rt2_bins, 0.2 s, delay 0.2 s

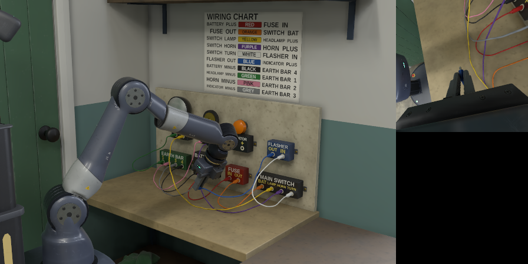R 515 -103 876, 3 54 -84, 100 -6 0, 10. Base. Camera -749 -1180 1432, 74 63 -22, 65 -76 0

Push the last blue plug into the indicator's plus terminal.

0 138 126 141 129 127 99 254 128 128 128
